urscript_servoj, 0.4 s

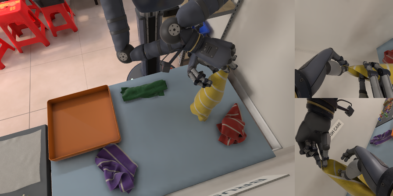R joints 31 3 -64 103 123 86 -22, 565 42 324, 91 42 1, 42 -91 0, 35, tips 15 22 124, 24 71 125, 6 71 125, -10 40 66, -22 39 59. L joints 113 -4 -117 82 65 -115 88, 571 71 387, 3 72 -69, -87 -32 -37, 0, tips 15 -39 125, 25 -50 126, 7 -49 126, -10 -43 56, -22 -42 51. Torso joints 766. Base. Camera 829 -262 847, -44 10 -89, 28 96 -3
servoj([0.5455, 0.0446, -1.1206, 1.7932, 2.1435, 1.4973, -0.3832]) # right
rq_move(163) # right
set_thumb([0.015, 0.022, 0.124]) # right
set_index([0.024, 0.071, 0.125]) # right
set_middle([0.006, 0.071, 0.125]) # right
set_ring([-0.010, 0.040, 0.066]) # right
set_little([-0.022, 0.039, 0.059]) # right
servoj([1.9703, -0.0768, -2.0422, 1.4367, 1.1399, -2.0112, 1.5291]) # left
rq_move(255) # left
set_thumb([0.015, -0.039, 0.125]) # left
set_index([0.025, -0.050, 0.126]) # left
set_middle([0.007, -0.049, 0.126]) # left
set_ring([-0.010, -0.043, 0.056]) # left
set_little([-0.022, -0.042, 0.051]) # left
set_torso([0.766])
set_base([0.000, 0.000, 0.0000])

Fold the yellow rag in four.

servoj([0.5229, 0.0675, -1.1305, 1.7698, 2.1339, 1.4545, -0.3320]) # right
rq_move(164) # right
set_ring([-0.010, 0.040, 0.067]) # right
set_little([-0.021, 0.039, 0.060]) # right
set_thumb([0.017, -0.058, 0.119]) # left
set_index([0.022, -0.042, 0.123]) # left
set_middle([0.006, -0.040, 0.122]) # left
set_ring([-0.010, -0.042, 0.056]) # left
set_little([-0.021, -0.041, 0.052]) # left
set_base([0.000, 0.000, -0.0003])
